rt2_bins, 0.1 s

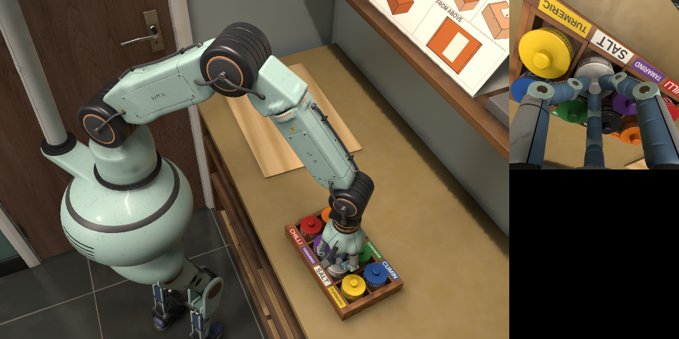R 126 -533 80, 0 0 -100, 42 91 0, 12, tips 0 -14 145, 13 7 145, -11 7 145. Base. Camera -448 -759 1090, 51 42 -75, 60 -80 -4

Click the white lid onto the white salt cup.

0 128 128 130 128 128 128 254 128 121 131 138 133 134 119 133 134 128 128 128
